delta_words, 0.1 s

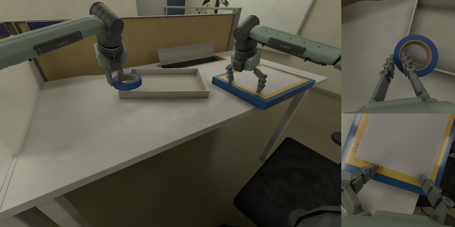R 313 279 578, 35 90 27, 61 0 -79, 116. L -211 235 532, -25 84 49, 89 1 45, 18. Camera 320, 0 59 80, 100 0 0

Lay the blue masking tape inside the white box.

R left 27 down 7 near 11 cw 7 tipleft 1 L right 32 down 5 away 40 tipaway 1 cw 7 close 9
